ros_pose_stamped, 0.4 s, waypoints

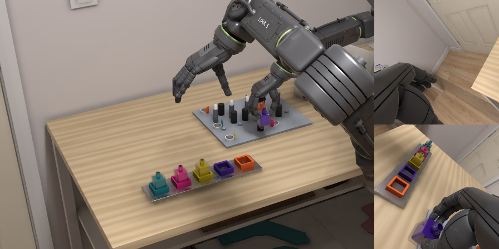R 431 -258 110, 0 0 -100, 82 57 0, 27, tips 13 19 104, 20 58 105, 5 58 105, -9 34 48, -18 34 44. L 433 215 412, 0 0 -100, -93 -38 0, 81, tips 13 10 103, 18 -89 104, 3 -90 105, -11 -90 102, -24 -88 86. Base. Camera 34 1256 993, 33 -80 -51, -93 -36 -4
right_pose: {position: {x: 0.4308, y: -0.2581, z: 0.1098}, orientation: {x: -0.463, y: -0.886, z: 0.001, w: 0.000}}
right_gripper: {position: 0.0266}
right_thumb: {thumb_x: 0.0129, thumb_y: 0.0187, thumb_z: 0.1040}
right_index: {index_x: 0.0199, index_y: 0.0576, index_z: 0.1054}
right_middle: {middle_x: 0.0050, middle_y: 0.0580, middle_z: 0.1053}
right_ring: {ring_x: -0.0085, ring_y: 0.0342, ring_z: 0.0483}
right_little: {little_x: -0.0177, little_y: 0.0336, little_z: 0.0436}
left_pose: {position: {x: 0.4329, y: 0.2153, z: 0.4124}, orientation: {x: -0.831, y: 0.557, z: 0.001, w: 0.001}}
left_gripper: {position: 0.0806}
left_thumb: {thumb_x: 0.0127, thumb_y: 0.0103, thumb_z: 0.1033}
left_index: {index_x: 0.0177, index_y: -0.0890, index_z: 0.1043}
left_middle: {middle_x: 0.0033, middle_y: -0.0895, middle_z: 0.1052}
left_ring: {ring_x: -0.0105, ring_y: -0.0901, ring_z: 0.1021}
left_little: {little_x: -0.0237, little_y: -0.0879, little_z: 0.0857}
base: {forward: 0.0000, left: 0.0000, turn_left: 0.000}

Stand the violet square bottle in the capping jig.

right_pose: {position: {x: 0.4733, y: -0.1420, z: 0.1127}, orientation: {x: -0.405, y: -0.914, z: 0.000, w: -0.001}}
right_gripper: {position: 0.0121}
right_thumb: {thumb_x: 0.0138, thumb_y: 0.0313, thumb_z: 0.1016}
right_index: {index_x: 0.0191, index_y: 0.0501, index_z: 0.1037}
right_middle: {middle_x: 0.0046, middle_y: 0.0525, middle_z: 0.1031}
right_ring: {ring_x: -0.0085, ring_y: 0.0352, ring_z: 0.0473}
right_little: {little_x: -0.0177, little_y: 0.0346, little_z: 0.0426}
left_pose: {position: {x: 0.4331, y: 0.2157, z: 0.4122}, orientation: {x: -0.831, y: 0.557, z: 0.001, w: 0.000}}
